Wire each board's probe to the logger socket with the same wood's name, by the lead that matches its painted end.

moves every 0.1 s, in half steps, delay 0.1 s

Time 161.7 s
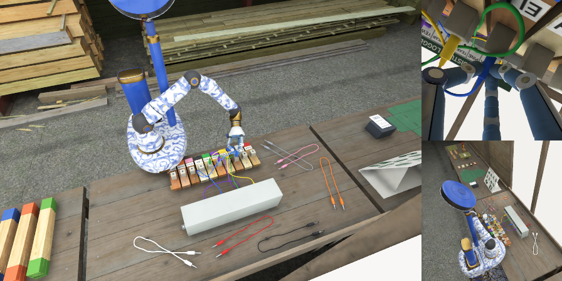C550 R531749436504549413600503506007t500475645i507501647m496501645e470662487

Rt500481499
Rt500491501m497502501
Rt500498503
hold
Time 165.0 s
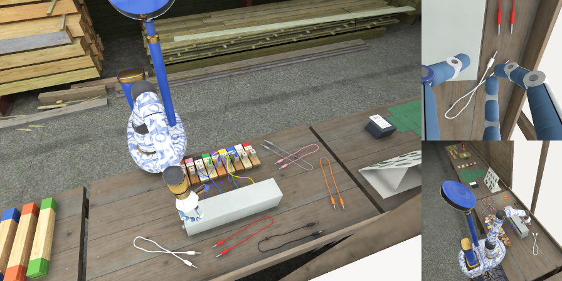C550 R474722327529593477488480403026t500461647i510506647m490506646e431628409

R446540396523536465500
R453558406521534467500
R459578421517530472500
R470598441512518483500
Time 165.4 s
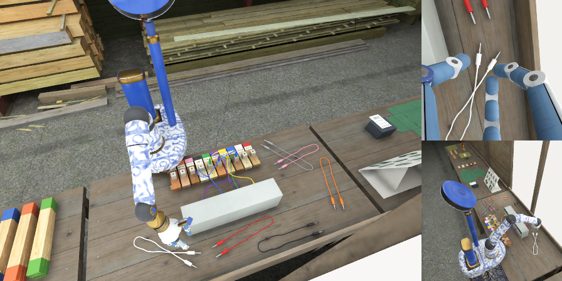C550 R465731308544588483463500407026t500461647i510506647m490506646e426638393

R479608458
R487600473
R491584483
R495562490
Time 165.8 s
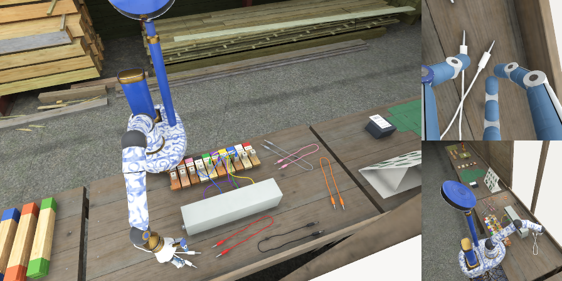C550 R461752299548587484459506409026t500461647i510506647m490506646e422654378

R497542497e506524487
R500522500
hold
hold
